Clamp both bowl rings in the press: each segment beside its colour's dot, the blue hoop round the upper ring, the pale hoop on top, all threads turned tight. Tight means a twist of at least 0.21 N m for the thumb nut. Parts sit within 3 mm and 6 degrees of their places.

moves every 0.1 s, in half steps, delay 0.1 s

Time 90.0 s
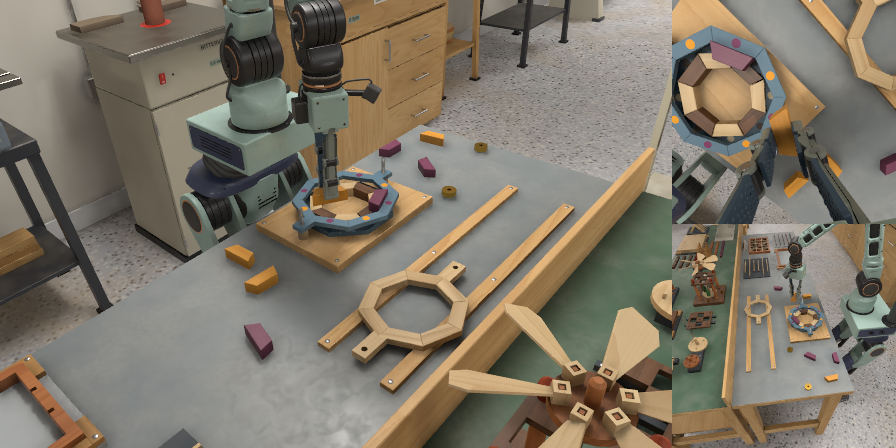C534 R493628474499600499529499404023e462508539

R550552540503484500500
R523550517501492498500
R505532504
hold
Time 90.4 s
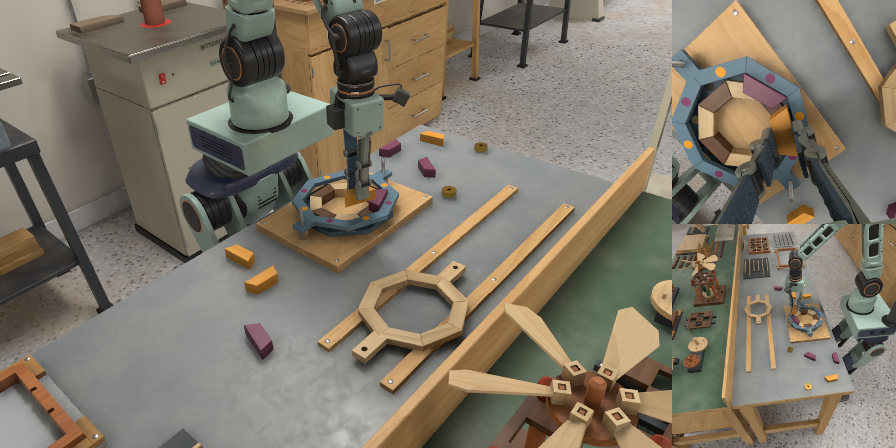C534 R504637483499600500541500409023e467509537

hold
hold
hold
R499508502
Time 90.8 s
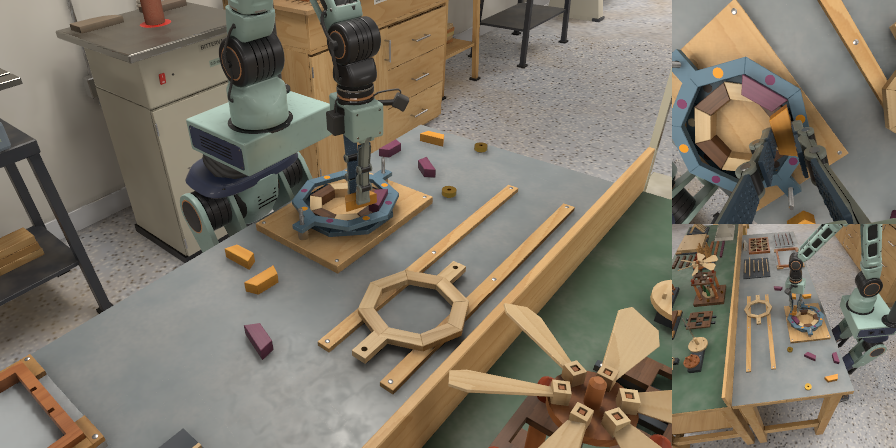C534 R504638483500600500541500409023e467509536

R499516502
R499524502
R500526500
R504522498
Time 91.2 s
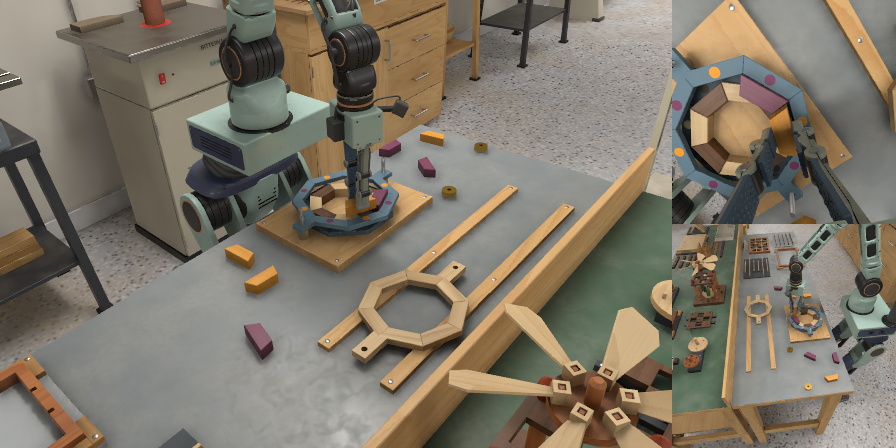C534 R504642483500600500541500409023e468510535

R508514496
R505508496
R503506500
hold
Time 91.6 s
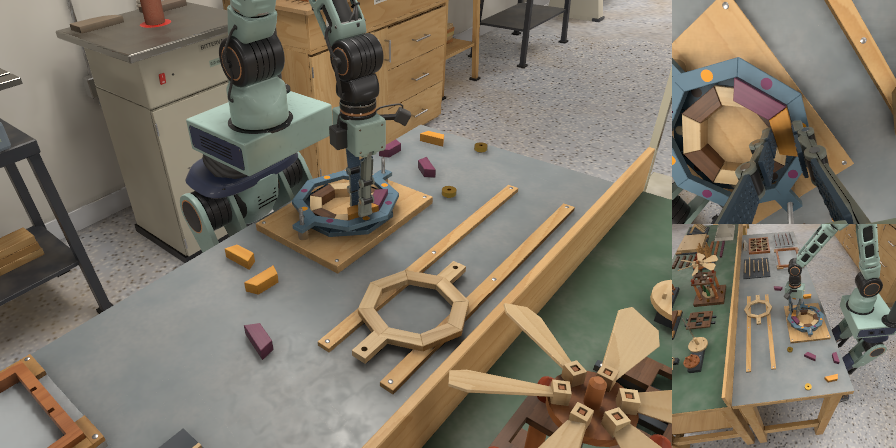C534 R505645483500600500541500409023e471511532

hold
hold
R500502500500500500511
hold
hold
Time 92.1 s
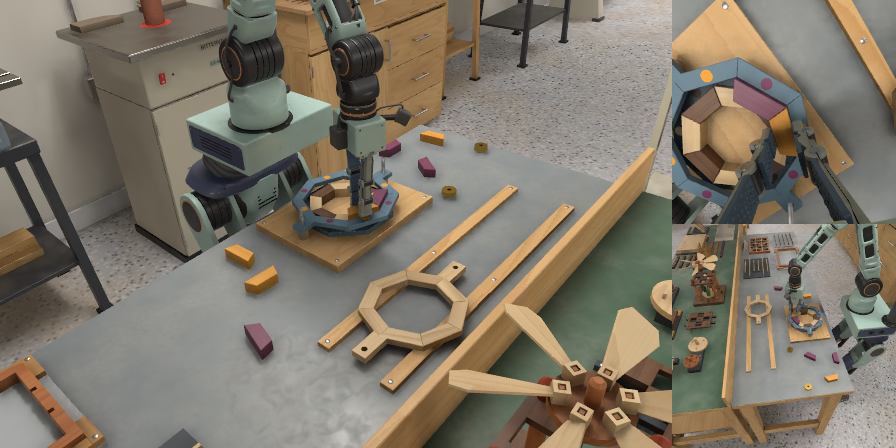C534 R505645483500600500541500409023e471511532

hold
R497486498
R494462491500502500500
R481446469500512500504
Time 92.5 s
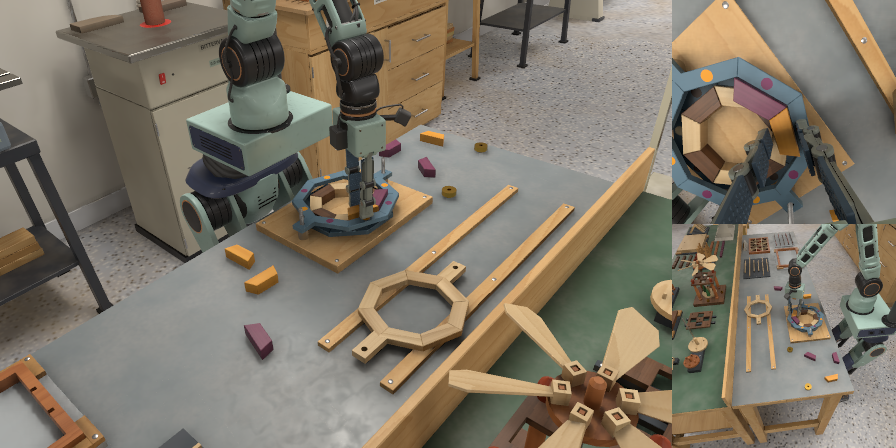C534 R505644483500600500541500409034e471511532

R462446437500528500500
R448462412502544501500
R441484402502554501500
R437502397500562500500
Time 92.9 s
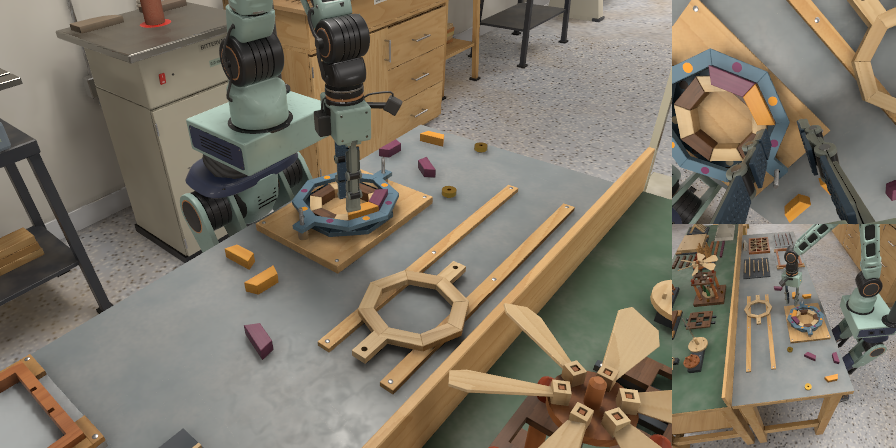C534 R497634471500600500523500403038e467510533

R437514397497568500500e523526438
R436518398499570502500
R439520398499570502500
R436520398497570500500
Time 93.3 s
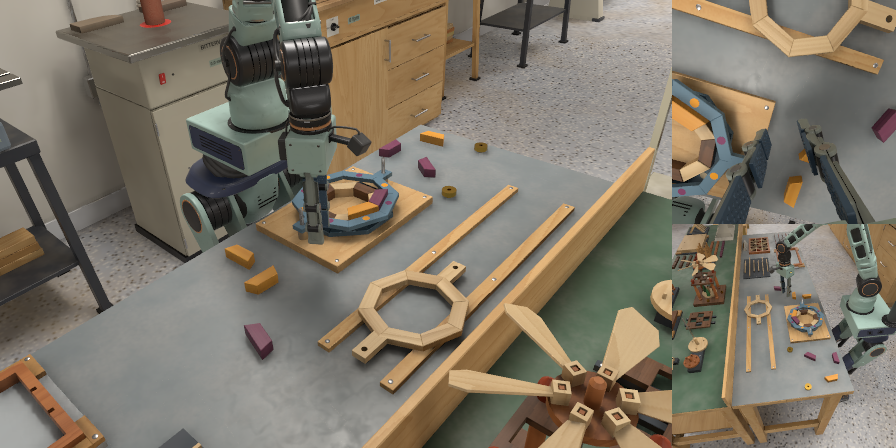C534 R484635448500600501473501404038e471516518

R438520399497568500500
R439522401497560500500
R440524399496554502500
R448522412497542500500
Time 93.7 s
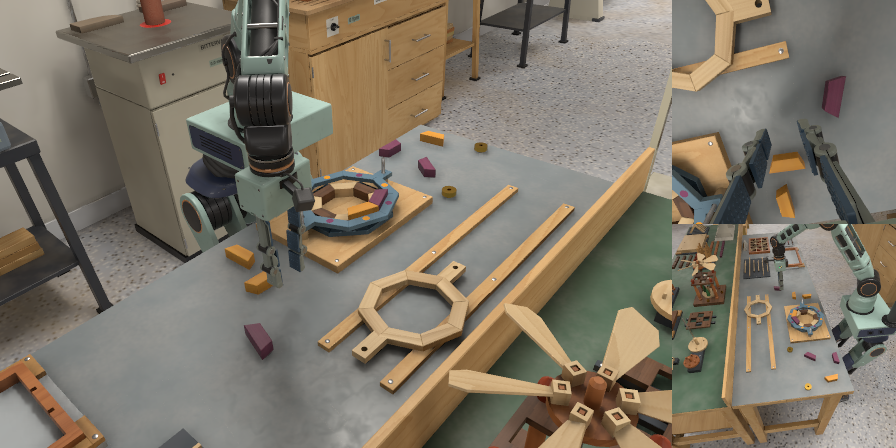C534 R470640426500600501430501428038e473527502

R462520437497524500500
R477514463497512500500
R491506486
R500500497
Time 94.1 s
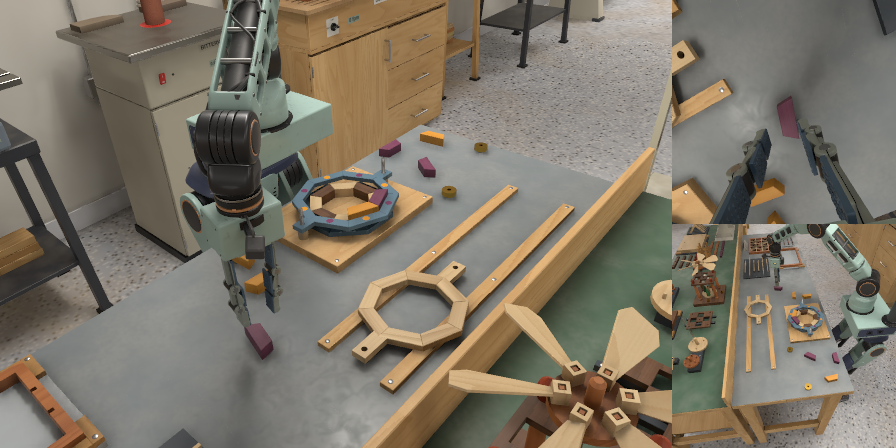C534 R462644412500600501416501446038e471537490

hold
hold
hold
R498524499500506500500
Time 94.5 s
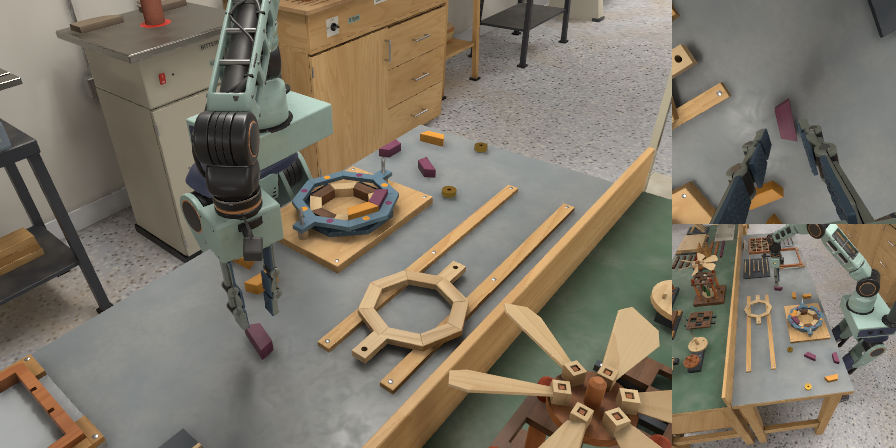C534 R461644411500600500416500446038e471537490

R497546498500510500500
R498554499502508501500
R500542500
R500524500
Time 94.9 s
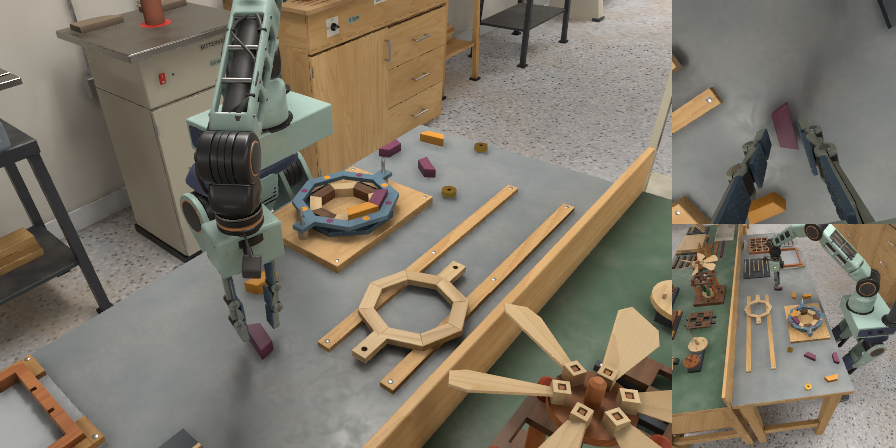C534 R461652411500600501413500450038e472540487

hold
hold
R500498500498500499474
hold
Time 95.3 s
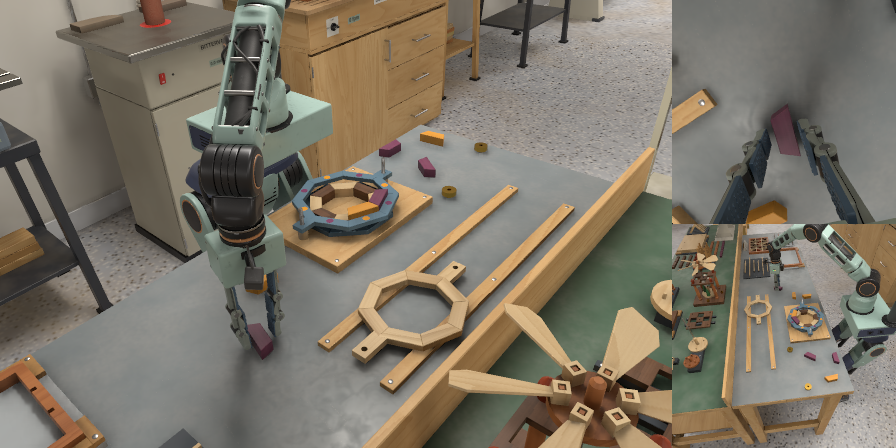C534 R461655411500600501413500450038e472542486

hold
hold
hold
hold
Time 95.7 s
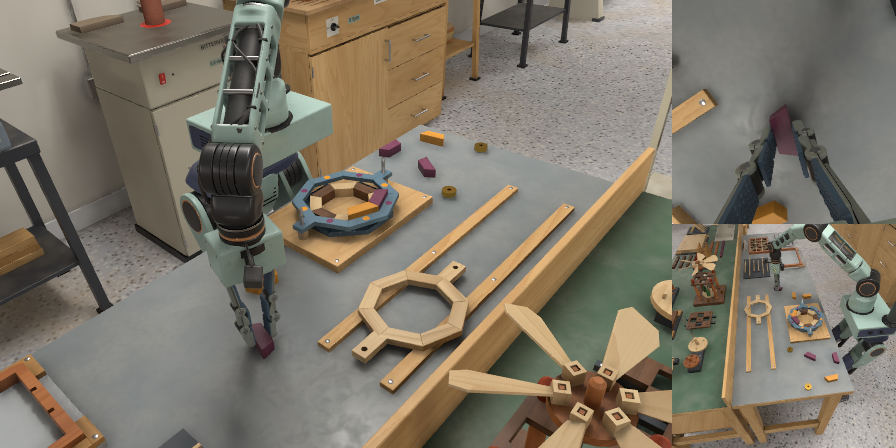C534 R461655411500600500413500450023e472541486

hold
hold
R507482515
R516462536500498500500
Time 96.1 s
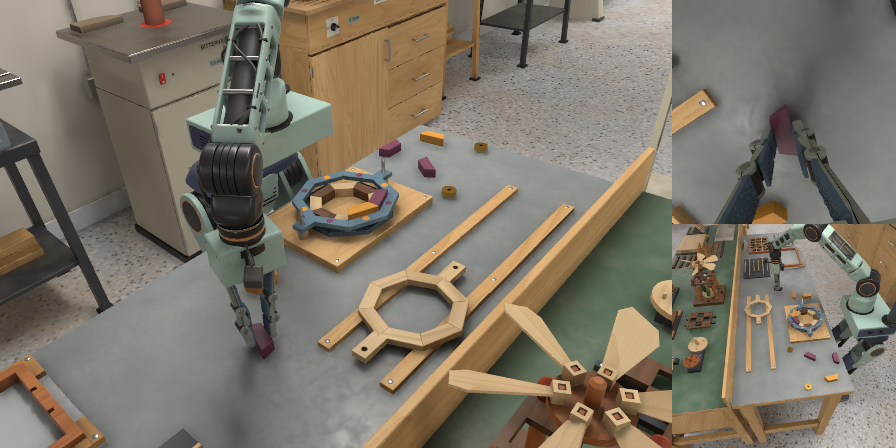C534 R461655411500600500413500450023e472541486

R527448565500490500500e518442560
R538446587502482501500
R544448599502476501500
R544452605503472500500
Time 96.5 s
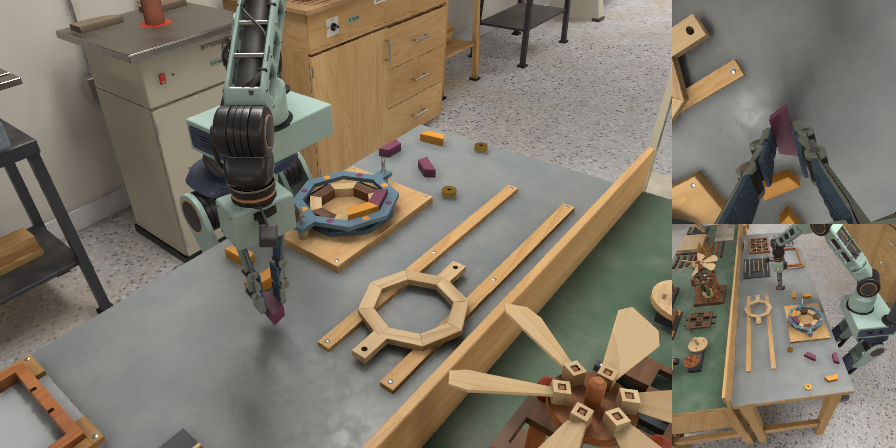C534 R466645424500600499417500444023e474530499

R545456608503468500500
R546456606503466500500
R546456606503464500500
R546460606504464501500
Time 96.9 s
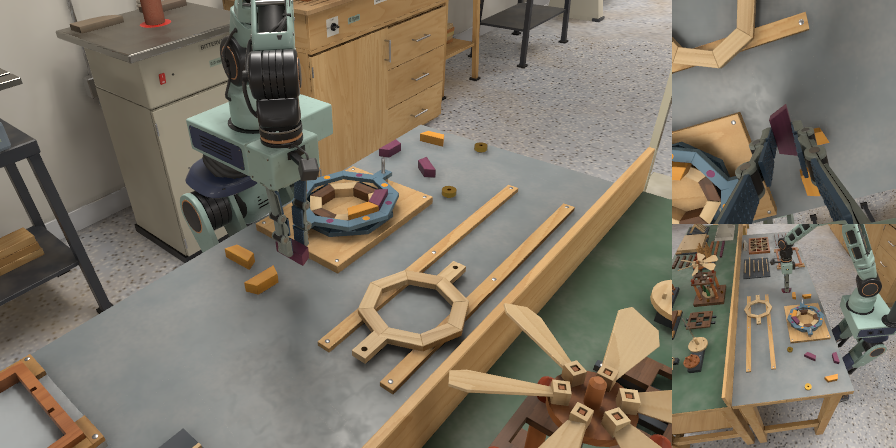C534 R476635446500600499432499427023e471516519

R547466609503466502500
R548476610502468501500
R545504605503472500500
R538532590503476500500
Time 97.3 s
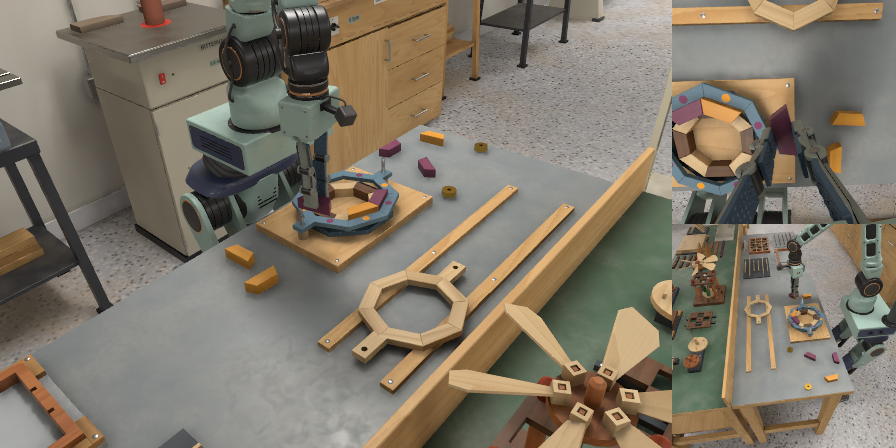C534 R486628470499600499452499412023e463508539

R524546558503484500500
R511546526501490498500
R502530507
hold
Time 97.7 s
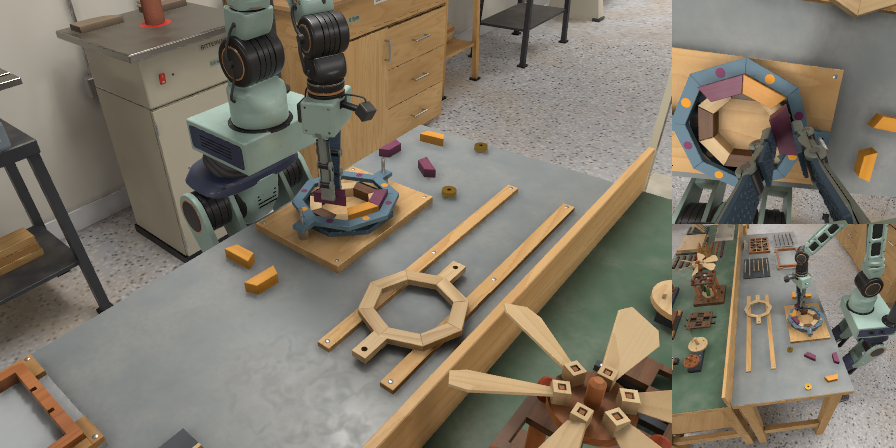C534 R491636483500600500464500407023e463507541

R500500500
hold
hold
R500506500500502500500
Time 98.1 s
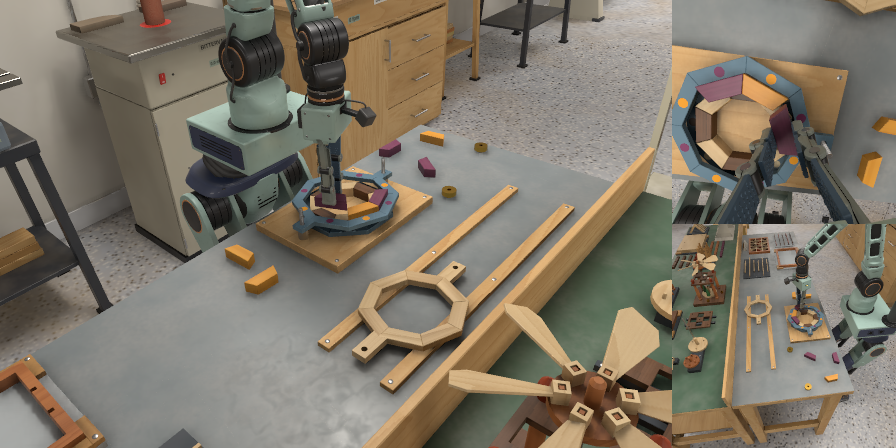C534 R491638483500600500465500406023e463508540

R500516500
R500524500
R500528500
R500522497
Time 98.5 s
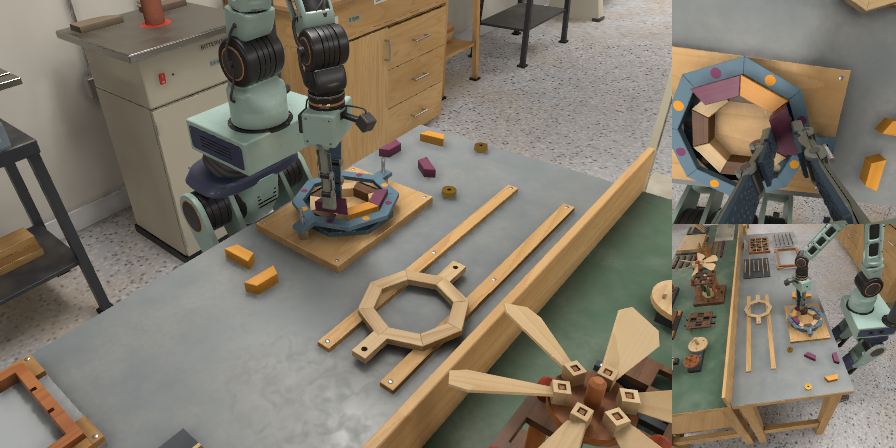C534 R492641483500600500464500407023e465508539

R500514493
R502508494
R501506498
hold
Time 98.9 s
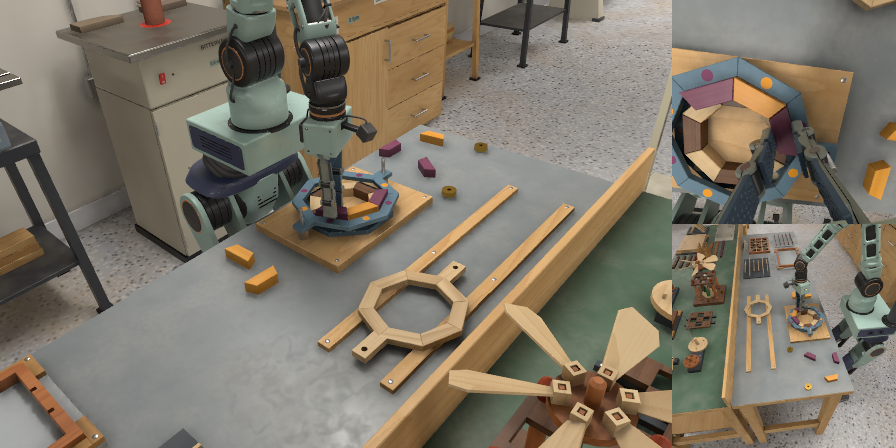C534 R492645482500600500464500407023e468509536

hold
hold
R500500500502500501511
hold
hold
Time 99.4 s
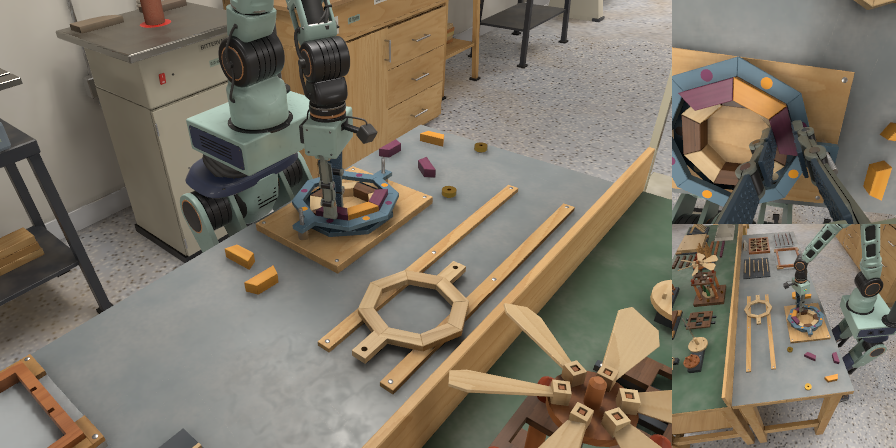C534 R492645482500600500464500407024e468510535

R500500500
R498488499
R495464494
R480440480498506499504
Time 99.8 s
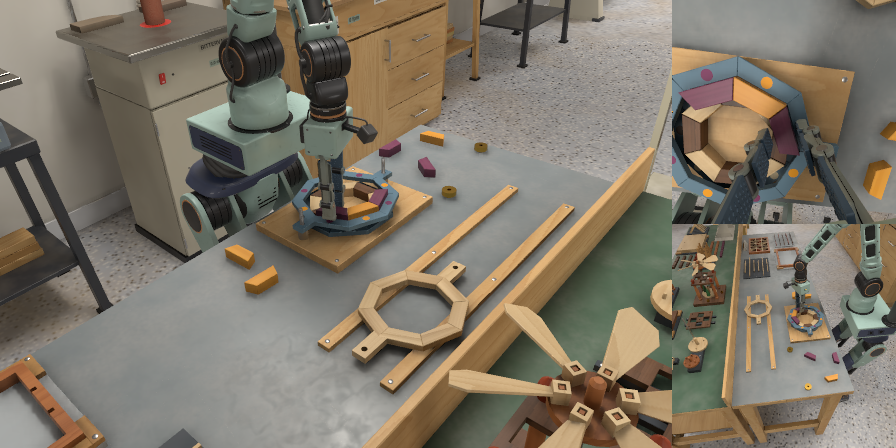C534 R492644482500600501464500407034e468509536

R457428461498512499500
R434434444500516500500
R422454430502520501500
R414472424502524501500
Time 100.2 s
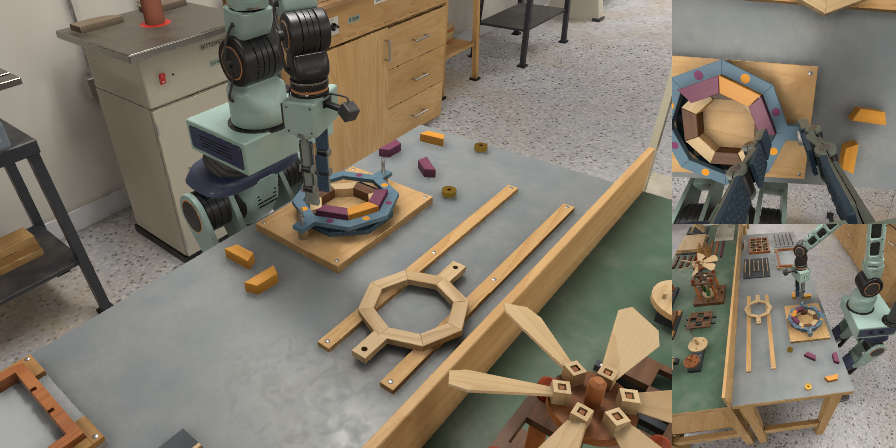C534 R483630475500600500457500410038e460507541

R411486422502526501500
R411492422499524502500
R413500423499520502500
R426508435499516502500
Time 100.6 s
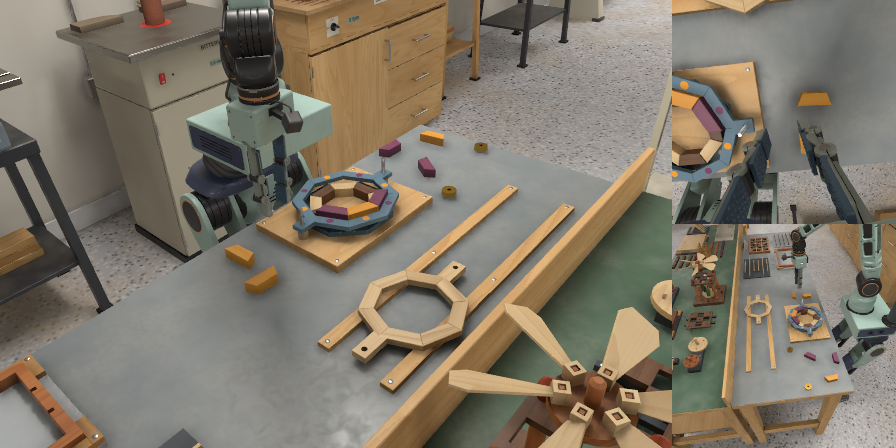C534 R464626458501600501442501419038e462509532

R446520455499510502500
R472520477
R489510492499502502500
hold
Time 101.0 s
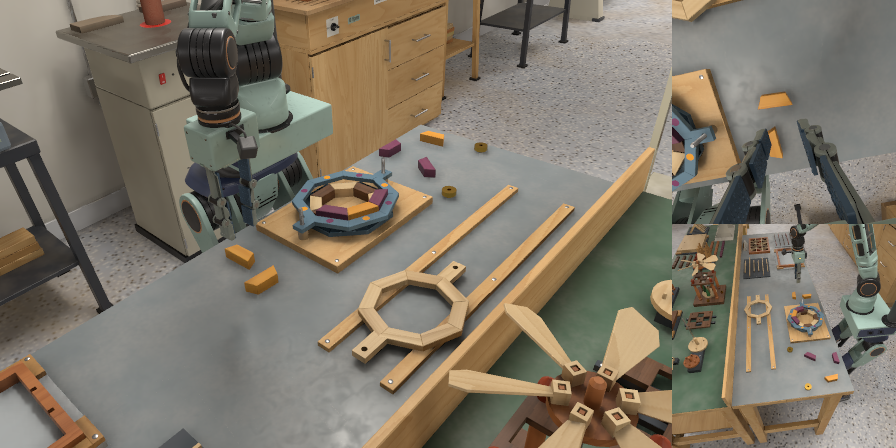C534 R452629448500600501435501424038e463513521

hold
hold
B496502500
B485508500
